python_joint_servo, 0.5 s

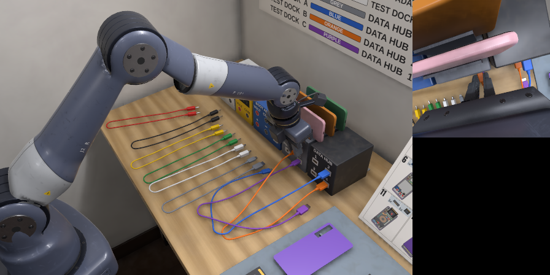R joints 24 55 62 3 47 -7, 632 -252 80, 26 -8 -96, -32 -95 -1, 12. Torso joints 488. Camera -17 -600 771, 53 54 -66, 65 -75 -9
arm.servo_j([0.427, 0.960, 1.089, 0.044, 0.823, -0.123])
arm.gripper.move(0.012)
torso.move(0.488)

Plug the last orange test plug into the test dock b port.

arm.servo_j([0.427, 0.962, 1.089, 0.042, 0.803, -0.124])
arm.gripper.move(0.000)
